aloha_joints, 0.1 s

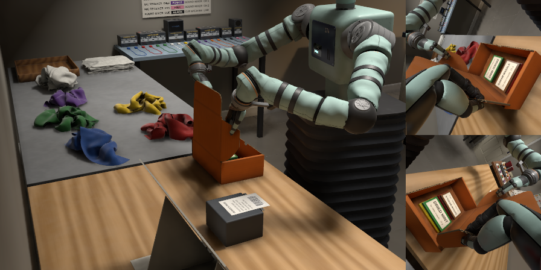R joints 55 29 -37 82 112 -95 -41, 501 -41 191, 22 10 -97, -36 93 1, 0, tips 13 27 104, 17 36 103, 4 43 102. L joints 33 54 -24 106 111 -86 -32, 456 215 190, 24 -1 -97, -1 100 -1, 2, tips 11 -30 103, 18 -37 103, 4 -53 103. Torso joints 321. Base. Camera 768 1468 686, -16 -92 -37, -98 18 -2
[0.573, 0.951, -0.411, 1.847, 1.940, -1.497, -0.566, 0.02, 0.011, -0.030, 0.103, 0.018, -0.037, 0.103, 0.004, -0.053, 0.103, 0.956, 0.506, -0.641, 1.440, 1.954, -1.650, -0.714, 0.00, 0.013, 0.027, 0.104, 0.017, 0.036, 0.103, 0.004, 0.043, 0.102, 0.321, 0.000, 0.000, 0.000]

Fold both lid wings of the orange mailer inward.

[0.540, 0.943, -0.409, 1.924, 1.797, -1.407, -0.407, 0.00, 0.021, -0.054, 0.092, 0.015, -0.023, 0.096, 0.004, -0.051, 0.102, 0.913, 0.511, -0.639, 1.531, 1.837, -1.545, -0.579, 0.00, 0.020, 0.051, 0.094, 0.015, 0.022, 0.095, 0.004, 0.042, 0.102, 0.321, 0.000, 0.000, 0.000]
